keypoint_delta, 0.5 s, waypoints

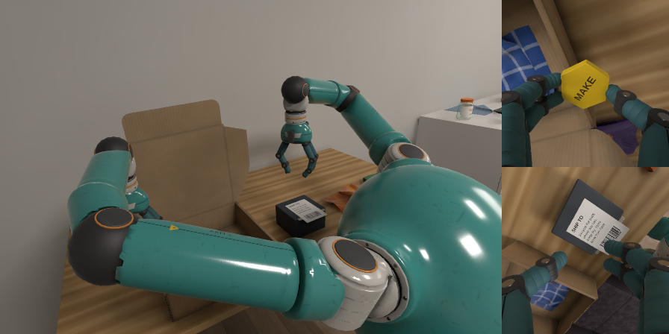R 108 354 783, 0 100 0, 89 0 -46, 40, tips 0 -29 145, 12 28 146, -12 28 146. L -314 420 581, -2 100 5, -99 -2 -10, 45, tips 0 30 145, 12 -32 147, -12 -32 146. Base. Camera 1362, -3 39 92, 100 9 0

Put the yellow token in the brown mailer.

R500500500496500502504500498t500499500i500500500m500501500 L604528522519501498491499481t500485496i500513498m500514497
